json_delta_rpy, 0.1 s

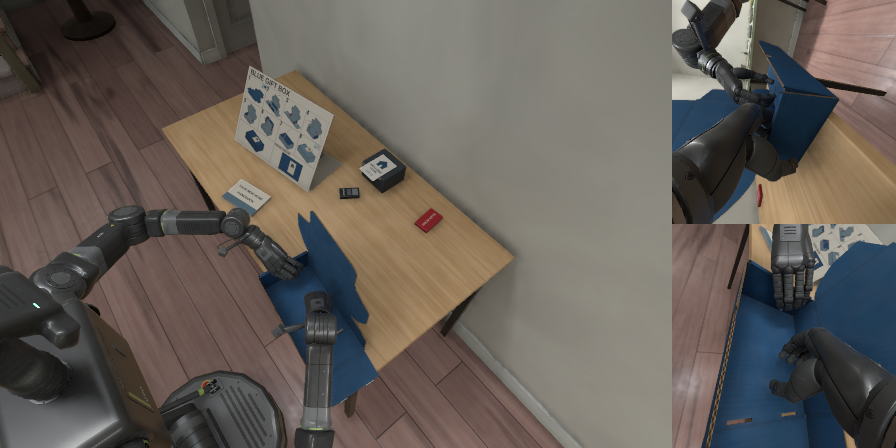R 494 -34 40, 2 2 -100, 49 87 3, 37, tips 17 22 125, 21 74 125, 4 74 125, -12 75 122, -28 77 109. L 524 137 43, 57 -18 -80, 22 97 -7, 40, tips 15 -19 124, 21 -74 125, 4 -74 125, -13 -74 122, -28 -76 110. Base. Camera 310 -396 1091, 34 45 -83, 79 -61 -1

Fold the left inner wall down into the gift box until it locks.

{"right": {"position": {"x": -2.5, "y": -17.2, "z": 2.6}, "rotation": {"roll": 1.0, "pitch": 1.2, "yaw": -3.3}, "grip": 0.40}, "left": {"position": {"x": -3.5, "y": -2.4, "z": 17.6}, "rotation": {"roll": 0.2, "pitch": 2.8, "yaw": 0.8}, "grip": 0.41}}
